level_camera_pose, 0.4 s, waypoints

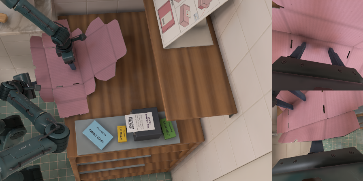R -284 1378 628, 36 77 52, 34 41 -85, 0. L -146 1377 759, 15 99 4, 26 0 -96, 77. Base. Camera 2156, 10 91 41, 99 -11 0
R429845407536577552534541415000 L463844440515599504526500404077 B500500500

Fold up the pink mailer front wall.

R439835409523583551530544416000 L462847439514599503527499404076
